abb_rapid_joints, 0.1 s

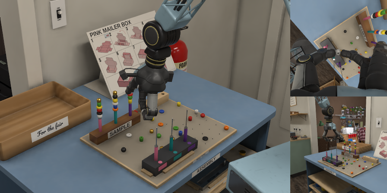R joints -19 25 3 122 6 24 32, 596 229 199, 13 12 -98, 96 -27 10, 13, tips 0 -21 158, 30 115 165, 0 15 160, -30 112 168. Torso joints 616. Camera -453 796 919, 77 -42 -49, -47 -88 1
MoveAbsJ [-18.8,24.5,3.1,122.1,5.7,23.9,32.0], vmax, fine, tool0;
g_MoveTo 12.8;
Set_thumb [0.0,-20.7,157.5];
Set_index [30.3,115.0,165.3];
Set_middle [0.0,15.5,160.4];
Set_ring [-30.3,111.7,167.6];
Set_torso [616.3];

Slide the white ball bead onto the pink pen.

MoveAbsJ [-11.8,23.1,10.4,127.1,5.5,22.4,17.7], vmax, fine, tool0;
g_MoveTo 0.0;
Set_thumb [0.0,-19.2,157.5];
Set_index [30.3,116.2,164.1];
Set_middle [0.0,11.5,158.4];
Set_ring [-30.3,117.6,163.0];
